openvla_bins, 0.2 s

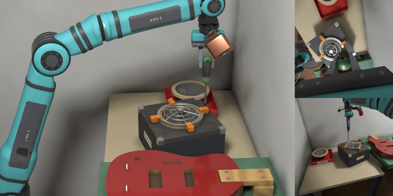R 209 -120 1733, 1 88 47, 100 0 -2, 31. Base. Camera 1814, -2 -88 -47

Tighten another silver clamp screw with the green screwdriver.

129 128 127 127 54 88 52 128 128 128
